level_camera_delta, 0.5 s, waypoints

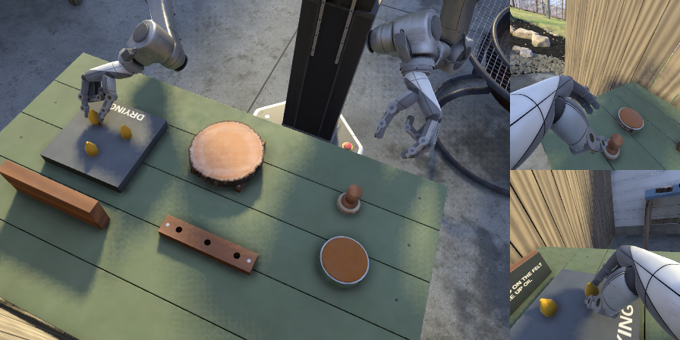R -370 731 615, -22 70 -68, -95 1 32, 8, tips 16 34 133, 17 68 135, 7 49 68, -12 47 60. L 318 617 465, -52 70 -49, -69 0 73, 52, tips 13 -17 134, 26 -85 136, 7 -85 135, -11 -43 71. Base. Camera 791, 4 85 53, 100 -4 0

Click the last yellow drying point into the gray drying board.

R501514500500500500492t505541480i508457477m500500500r500499500 L500500500t500501500i500500499m500500500r500500500 B500500500
